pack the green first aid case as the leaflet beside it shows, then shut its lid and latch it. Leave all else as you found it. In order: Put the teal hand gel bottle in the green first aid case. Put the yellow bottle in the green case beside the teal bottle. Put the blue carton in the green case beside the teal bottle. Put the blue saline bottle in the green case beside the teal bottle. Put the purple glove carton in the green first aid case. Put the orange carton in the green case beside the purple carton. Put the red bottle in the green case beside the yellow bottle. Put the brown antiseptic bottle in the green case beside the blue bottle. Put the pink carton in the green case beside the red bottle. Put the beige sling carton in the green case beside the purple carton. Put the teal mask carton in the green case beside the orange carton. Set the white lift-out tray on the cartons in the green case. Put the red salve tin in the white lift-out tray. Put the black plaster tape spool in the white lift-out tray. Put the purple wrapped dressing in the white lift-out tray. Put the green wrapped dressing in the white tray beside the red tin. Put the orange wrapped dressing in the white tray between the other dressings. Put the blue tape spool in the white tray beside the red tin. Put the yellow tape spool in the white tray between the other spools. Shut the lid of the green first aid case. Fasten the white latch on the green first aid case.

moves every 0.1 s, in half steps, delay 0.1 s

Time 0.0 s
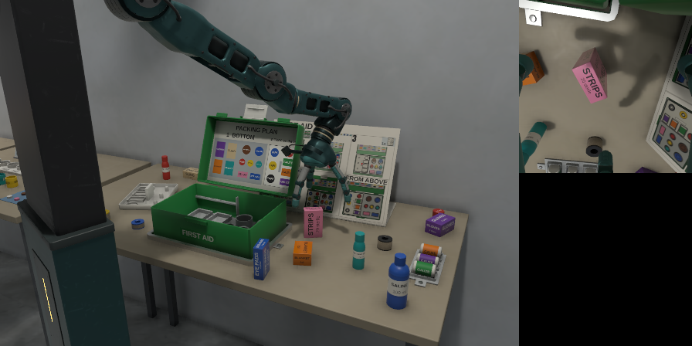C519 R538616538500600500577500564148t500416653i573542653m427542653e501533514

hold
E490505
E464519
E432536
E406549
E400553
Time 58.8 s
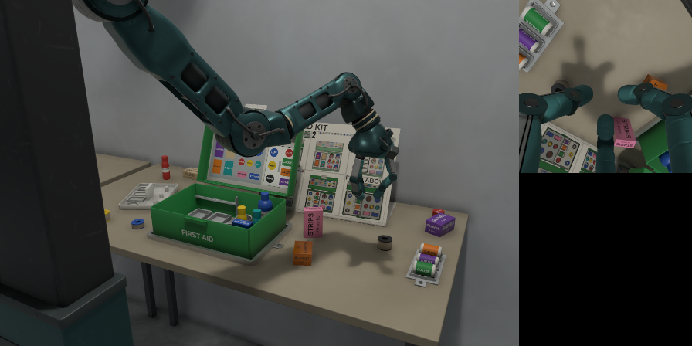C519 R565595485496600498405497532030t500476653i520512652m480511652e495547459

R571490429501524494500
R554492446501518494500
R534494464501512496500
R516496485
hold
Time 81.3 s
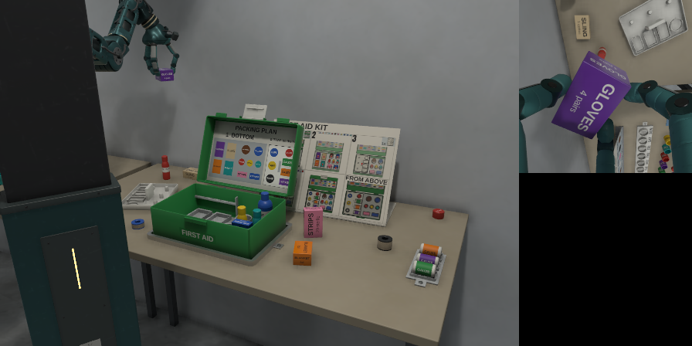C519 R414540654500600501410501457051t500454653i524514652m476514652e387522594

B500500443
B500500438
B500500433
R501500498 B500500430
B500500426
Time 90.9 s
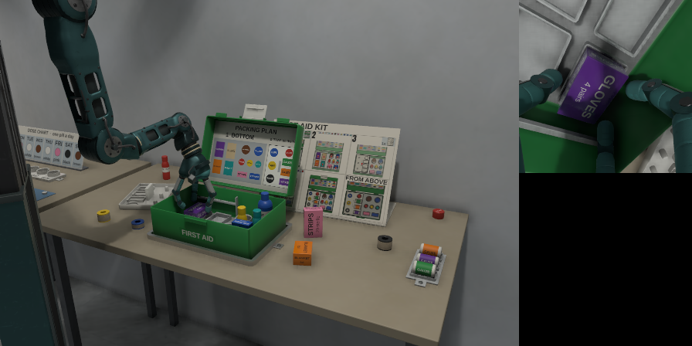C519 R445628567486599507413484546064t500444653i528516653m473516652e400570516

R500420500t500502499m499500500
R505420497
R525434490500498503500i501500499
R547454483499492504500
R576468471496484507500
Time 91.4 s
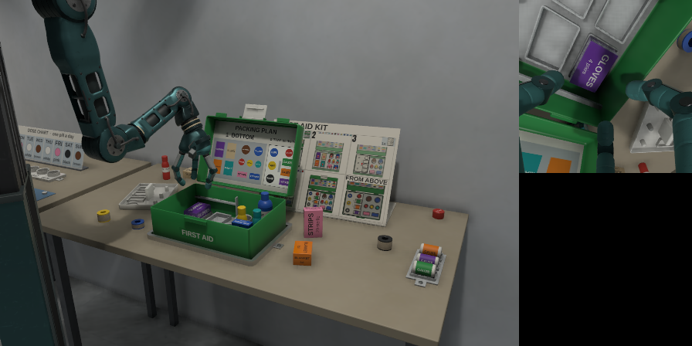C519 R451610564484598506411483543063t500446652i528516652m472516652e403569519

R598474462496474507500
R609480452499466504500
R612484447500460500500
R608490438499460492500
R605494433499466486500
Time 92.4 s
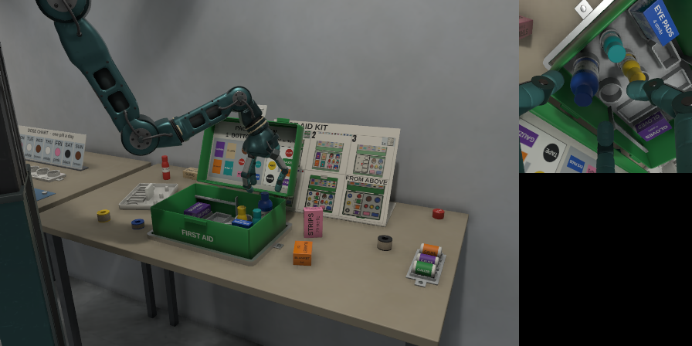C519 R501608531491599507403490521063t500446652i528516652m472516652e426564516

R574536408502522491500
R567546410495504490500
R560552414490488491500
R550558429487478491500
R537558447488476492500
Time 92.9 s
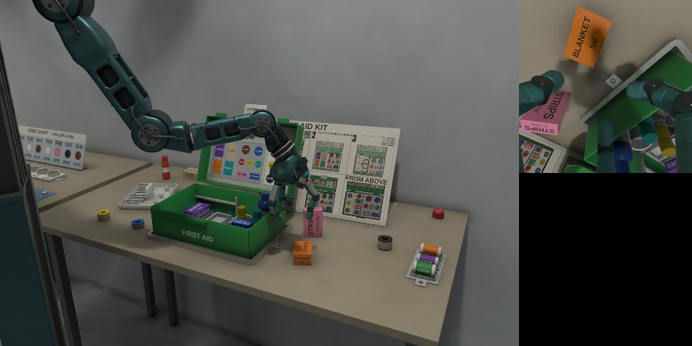C519 R518620509498600504403497522063t500446652i529516652m472516652e436560509

R520550472491484495500
R506538490
R500522500499498499500
hold
hold
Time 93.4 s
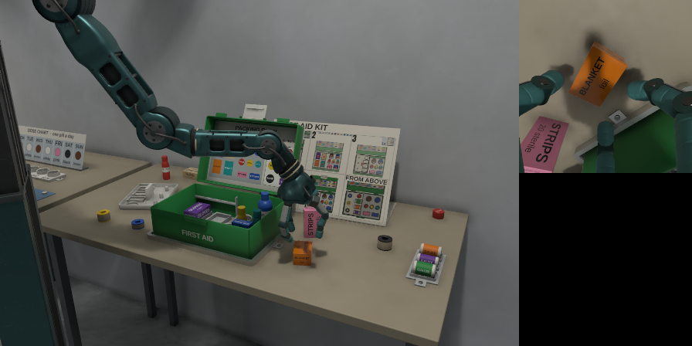C519 R521628505500600500401500515063t500446652i529516652m472516652e439558508

hold
Rt500499500i498499500m501499500
hold
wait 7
R497520500
R496538499499500499500
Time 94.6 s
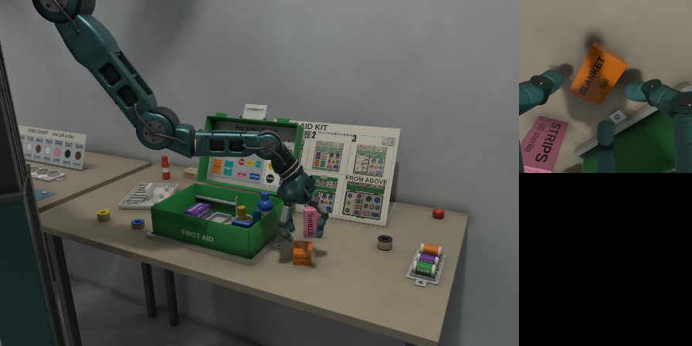C519 R521628505500600500401500515062t500445652i527515652m473516652e439558508

R497544497
R500538500
R500530500
R500522500
R500512500
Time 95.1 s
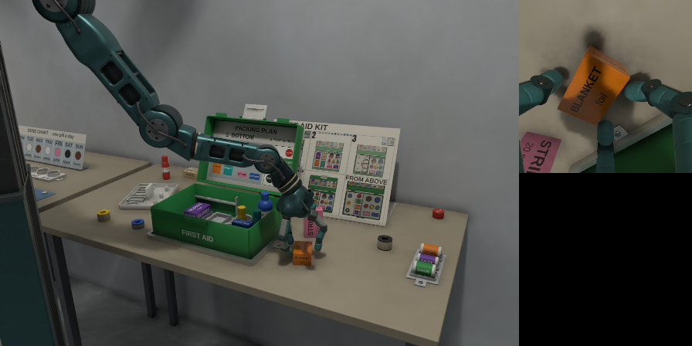C519 R520638504500600500401500515062t500445652i527515652m473516652e441557508

hold
hold
hold
Rt500508500i497498500m503498500
hold
Rt500508500
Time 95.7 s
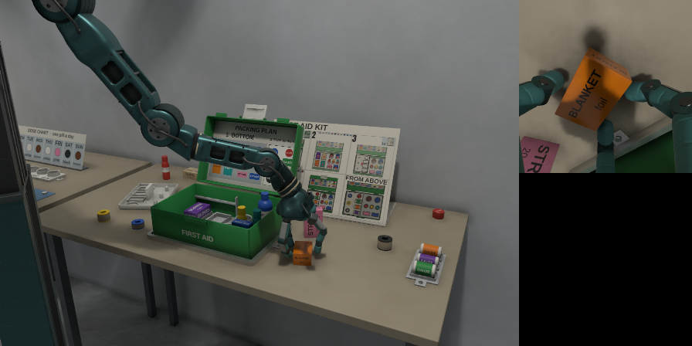C519 R520639504500600500401500515055t500450652i525514652m475515652e441556508

Rt500507500
Rt500506500
Rt500506501i499500501
Rt500506501m501499501
Rt500506500i498499501m502499501
Ri497498500m503498500
hold
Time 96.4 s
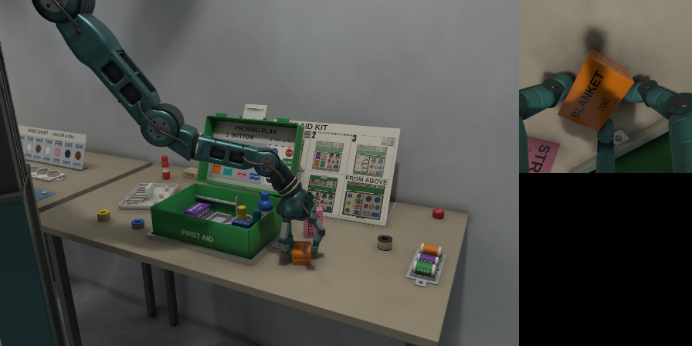C519 R520639504501600500401501515050t500455654i524514653m476514653e441556508

Ri497498498m504498498
hold
R500500500
R500486500
R499466501
R493444505501500501500
R479426511500502503500
R456414525500504506500
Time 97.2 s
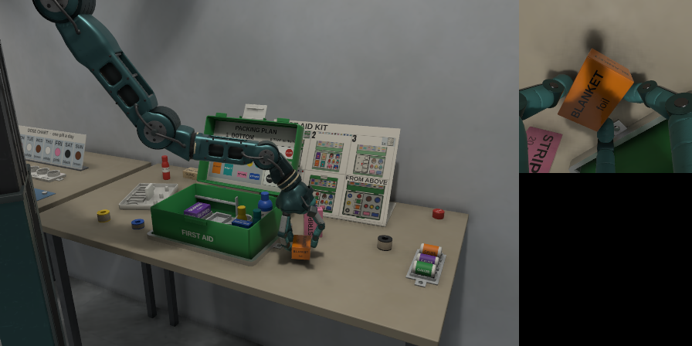C519 R519631505500600500401500515050t500455654i524514652m476514653e436560508

R434410538502506507500
R416416546501508508500
R404426551501510508500
R396442557501512508500
R389458559501514508500
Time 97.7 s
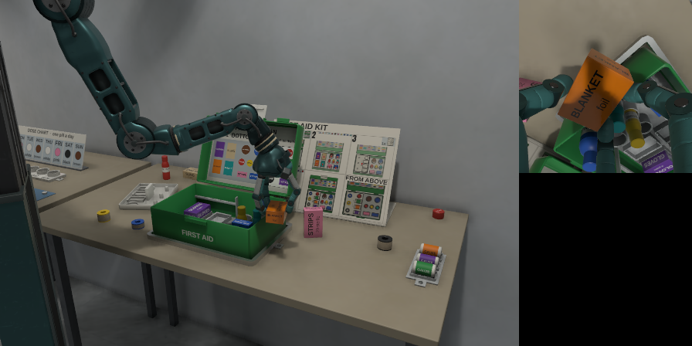C519 R499610516495600501403495522050t500455654i524514652m476514653e419567512

R385472561499518507500
R382480561499520507500
R382488561501520508500
R382492561499518510500
R382498561499516510500
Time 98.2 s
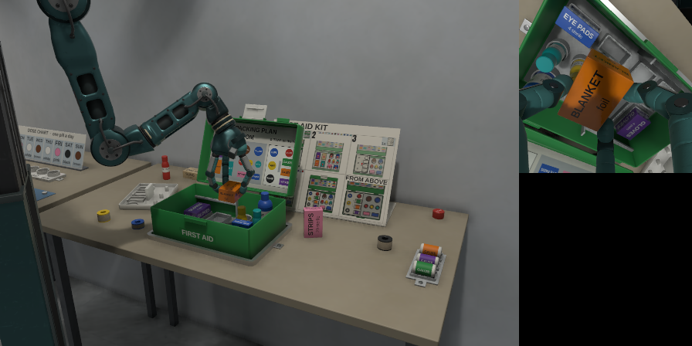C519 R469603531490599502408490537050t500455654i524514652m476514653e402570512

R380504560501514508500
R386512556501512508500
R393520552501508508500
R416530540501506508500
R445544529
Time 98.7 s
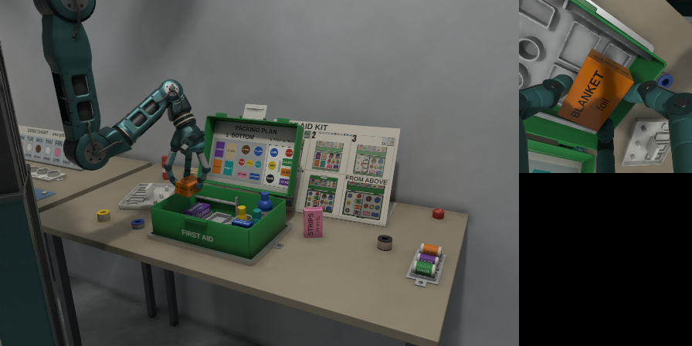C519 R440606545484599503412485546050t500455654i524514652m476514653e392570506

R473562516500502506500
R492576506
R500576500501500501500
R500566500
R500552500
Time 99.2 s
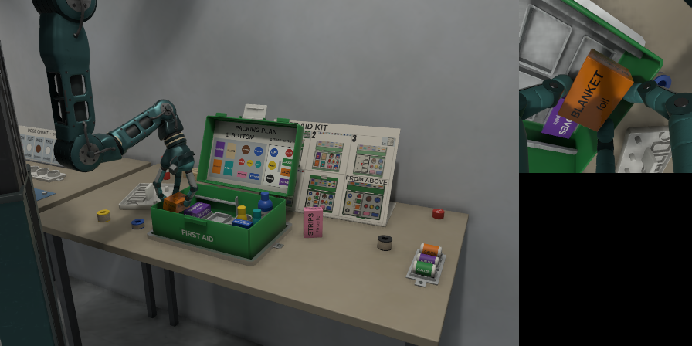C519 R435622548481598503413482547050t500455654i524514652m476514653e390570503

R500540500
R500522500
hold
hold
hold
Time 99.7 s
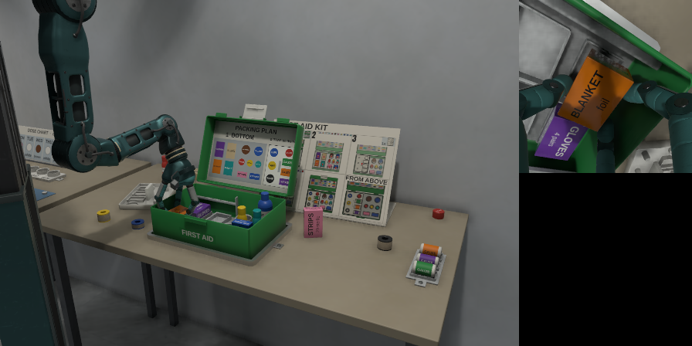C519 R435629548482598503413482547050t500455654i524514652m476514653e390570502

hold
R500504500499498499500
R499510501498498496500
R500516503
R499520501499500499500
R500518500
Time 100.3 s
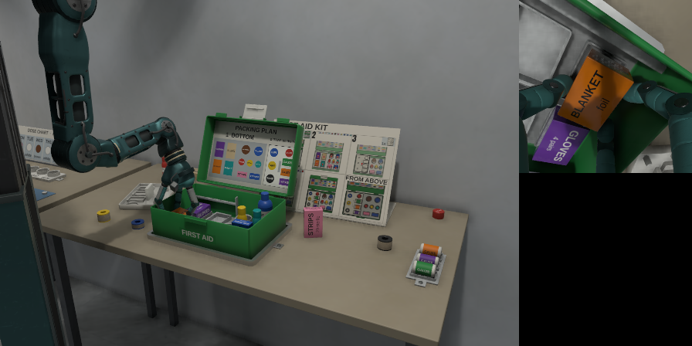C519 R435632548483599502413484546050t500455654i524514652m476514653e390570502

R500516500
R501514501
R501510501
R500506500
hold
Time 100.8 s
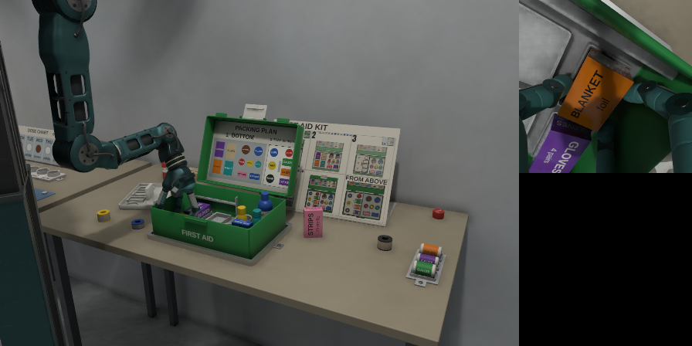C519 R435636548483599502413484546050t500455654i524514652m476514653e390570503

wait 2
Rt500491500i503502500m497502500
Rt500490500m497501499
Rt500490500i502501499
Rt500493500i503502500m497502500
Rt500498500i501501500m499501501
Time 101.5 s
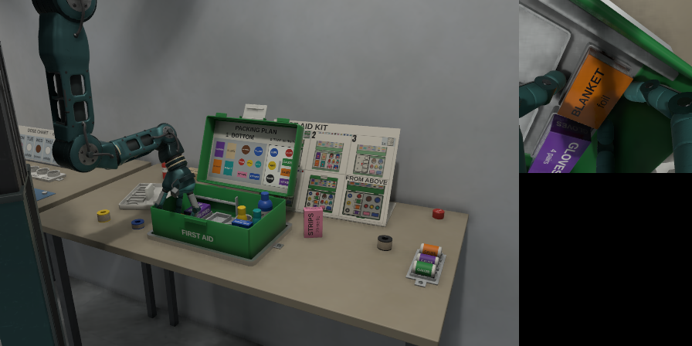C519 R435636548483599502413484546060t500445654i526515652m474515652e390570503

Rt500499499m498501501
Rt500500499
Rt500501499m499500501
Rt500501500i499499500m500500501
Rm501500500
Ri498499501
hold
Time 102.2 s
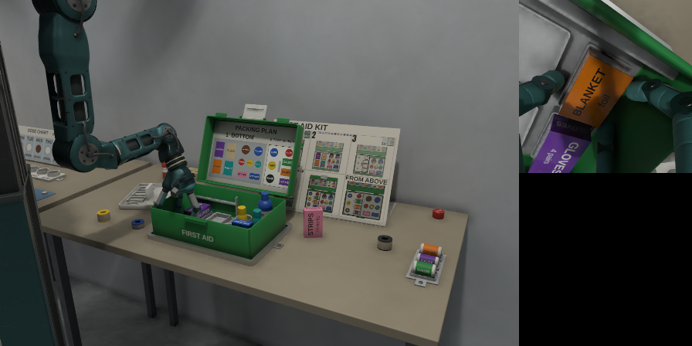C519 R435636548483599502413484546061t500446653i527516653m473516653e390570503

R500498500
R500484500m500500499
R500466500i500500499
R499446499
R499432499i501501499
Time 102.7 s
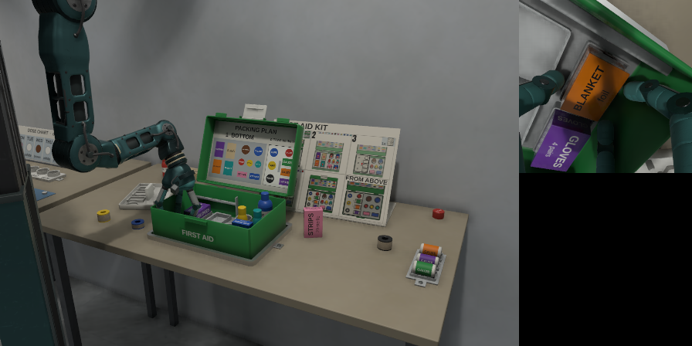C519 R435631548483599502413485546060t500446653i526515653m473515652e390570502

R500420500t500501500i502501500
R504414501t500502500
R516426506500502497500
R531442514498506493500i501501500
R555452525497512489500
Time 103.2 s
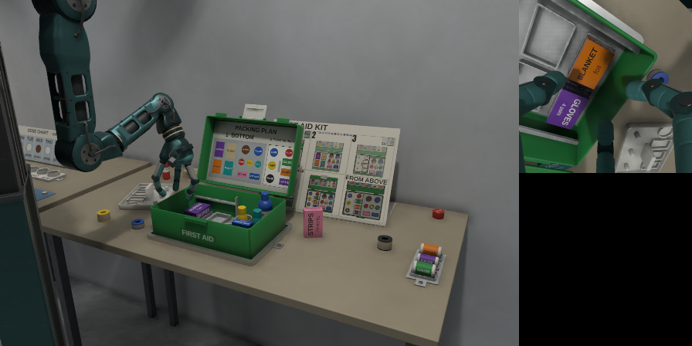C519 R437611549485599502413486547060t500447653i528516653m473515652e393570506

R576456535496516486500
R584464538498516485500
R577474534498514485500
R560482526498512487500
R539488516498508493500
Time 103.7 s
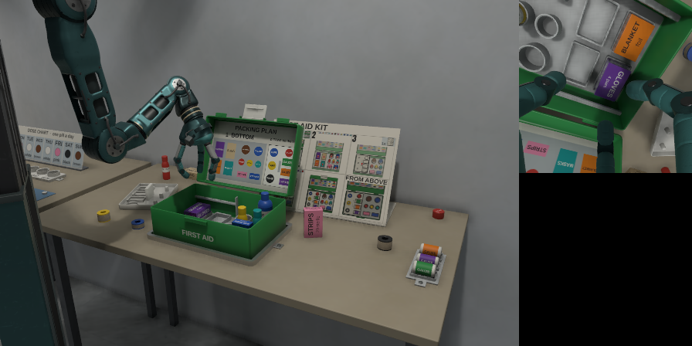C519 R456602557498600501419498558061t500448653i528516653m473515652e405569521

R520494507
hold
hold
hold
B500500502
B500500511
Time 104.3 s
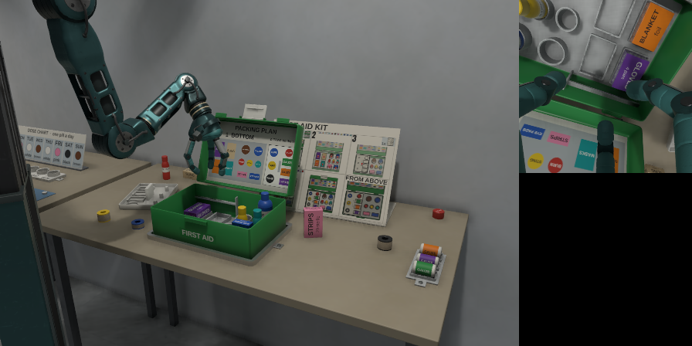C519 R460601559500600500420500560061t500448653i528516653m473515652e406568523

B500500525
B500500539
R499500501 B500500551
B500500561
R499500501 B500500569
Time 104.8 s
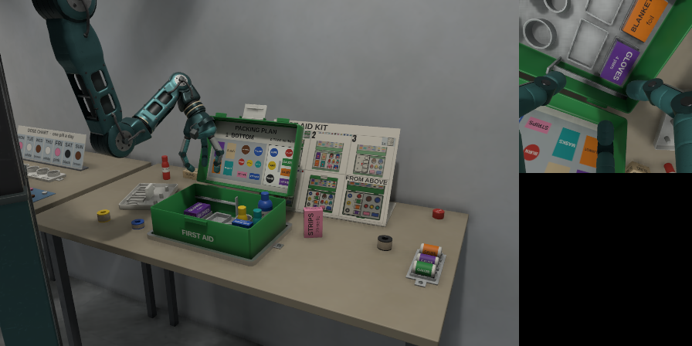C519 R450601570500600500412499548061t500448653i528516653m473515652e403568527

R498500501 B500500575
B500500578
B500500580
B500500579
B500500576
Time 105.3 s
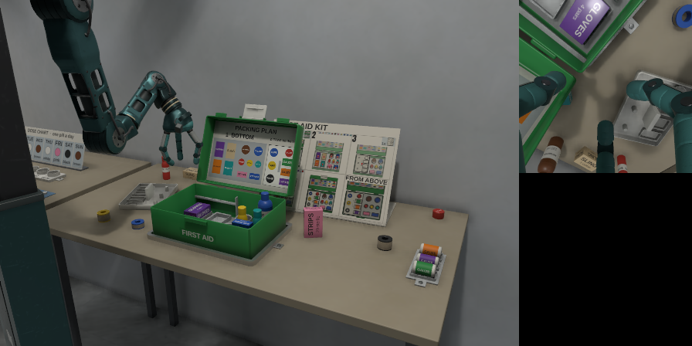C519 R430601587500600500403500525061t500448653i528516653m473515652e394568533

B500500570
B500500562
B500500552
B500500541
B500500528
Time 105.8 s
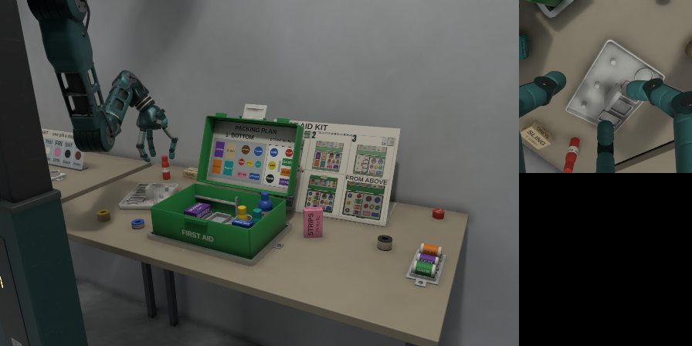C519 R408601597500600500400500501061t500448653i528516653m473515652e387568536

R502498500 B500500514
R504498499 B505500504
B518500500
R502502502 B534500499
R503504508500500500500 B545500499
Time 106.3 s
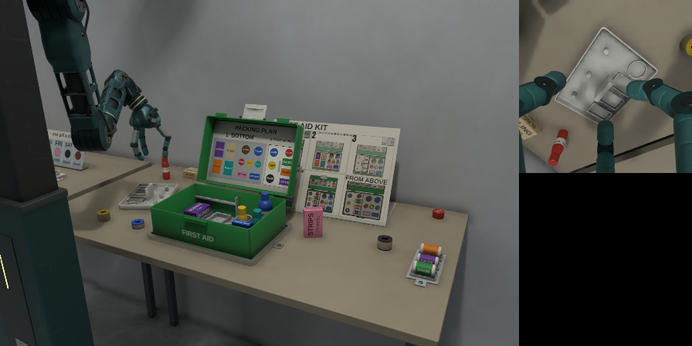C519 R407600601500600501400500498061t500448653i528516653m473515652e390568543

B547500499
R503504508 B539500500
B522500500
hold
hold
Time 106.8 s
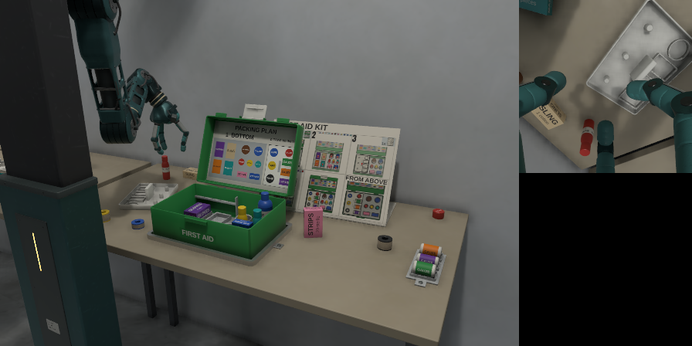C519 R418602620499600499400499498061t500448653i528516653m473515652e397568556

hold
hold
hold
hold
hold
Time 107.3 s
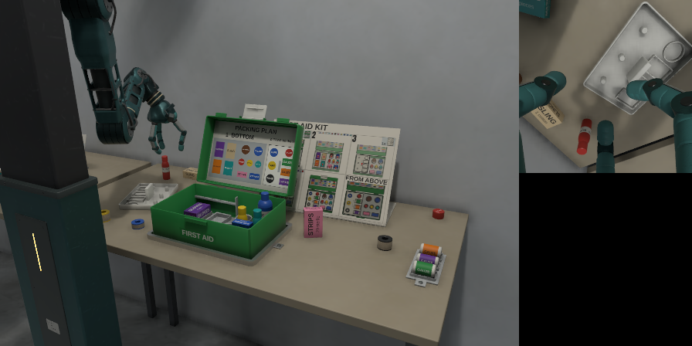C519 R417601617500600500400500498061t500448653i528516653m473515652e397569556

hold
hold
hold
R498502521498488500500t500503500i497498500m502499501
R491504542498474502500t500509500i495497500m503498501
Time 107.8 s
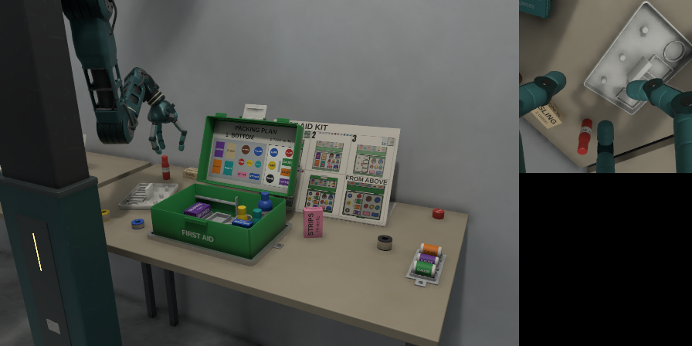C519 R417601618500600500400500496060t500448653i528516653m473515652e397568556

R484504566498456502500t500512500
R477504584498442502500t500512500
R472504601498432500500t500513500
R468506612498428500500t500513500
R467512618500426500500t500502499i497498499m503498499
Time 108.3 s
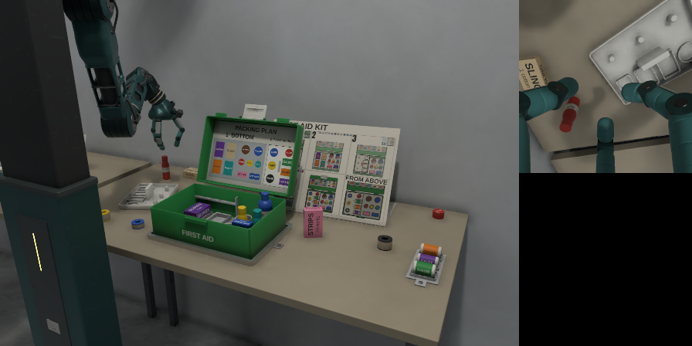C519 R411602637499600497412498453044t500464653i524514653m476514653e396564570

R469518618504428501500t500503498i493496497m507496497
R472526603506438501500t500504500i499500500m500500499
R477534584506450501500t500506499i498499499m503499499
R485540550506470499500t500508498i496498498m505497498
R494538521t500501500i503502501m498501501
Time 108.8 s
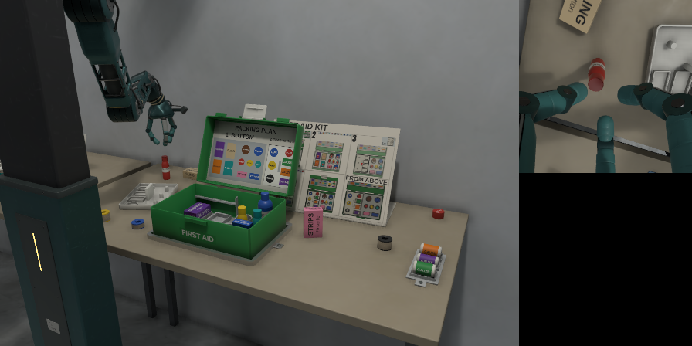C519 R404609663500600498449498414033t500472652i520512651m480512651e396557584

R499524504t500500501
R500510500502498502500
hold
hold
R501516496500502500500
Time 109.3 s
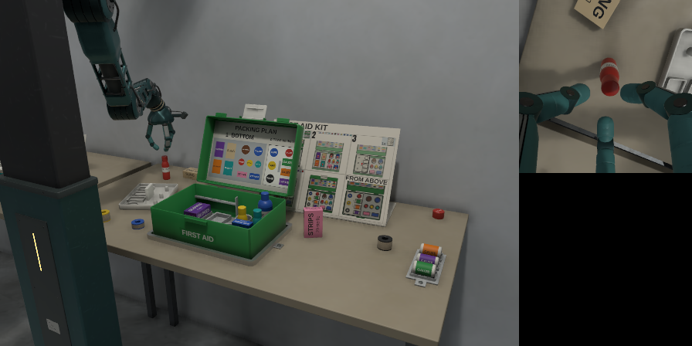C519 R404613665500600500452500412036t500473652i523513652m478513652e396557583

R502534489
R502542489
R501540496
R500532500
R500524502
